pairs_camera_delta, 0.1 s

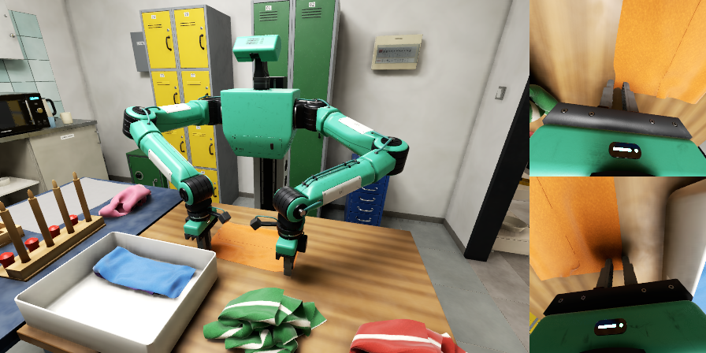R -185 226 781, 2 91 42, -31 40 -86, 18. L 67 257 702, 1 91 41, 31 -40 86, 16. Base. Camera 516, 0 -93 -38

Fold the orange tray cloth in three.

R: position x=+2 y=+1 z=+6 rotation rx=+0.4 ry=+0.1 rz=-0.4 grip=-9 | L: position x=+2 y=+0 z=+5 rotation rx=+0.4 ry=+0.1 rz=-0.4 grip=-8
